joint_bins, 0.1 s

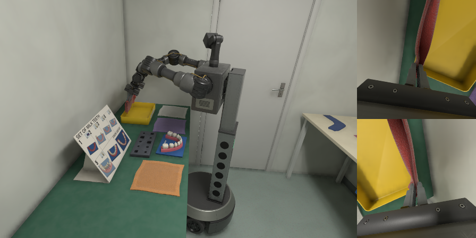R joints 103 6 -125 57 -48 14 43, 752 -128 975, 38 11 -92, 88 26 39, 6. L joints 104 -8 -126 59 -62 9 86, 698 51 975, 37 11 -92, -89 -25 -39, 5. Torso joints 744. Base. Camera -216 1431 1588, 29 -86 -43, -94 -35 6

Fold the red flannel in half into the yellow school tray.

123 126 127 123 131 127 126 10 123 127 127 125 131 124 128 0 128 128 128 128
